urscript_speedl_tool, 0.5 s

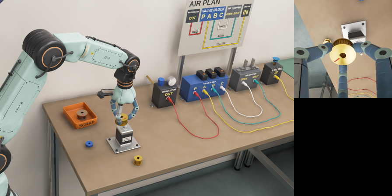R 8 975 1308, 1 100 0, 23 0 97, 42, tips 0 -29 146, 25 14 146, -25 14 145. Base. Camera 2031, 6 55 83, 99 -11 0

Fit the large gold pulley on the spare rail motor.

speedl(in_tool([0.000, 0.109, 0.022, -0.01, 0.01, 0.96]), a=5)
rq_move(208)
set_thumb([0.000, 0.000, 0.000])
set_index([0.000, 0.000, 0.000])
set_middle([0.000, 0.000, 0.000])
set_base([0.000, 0.000, 0.000])
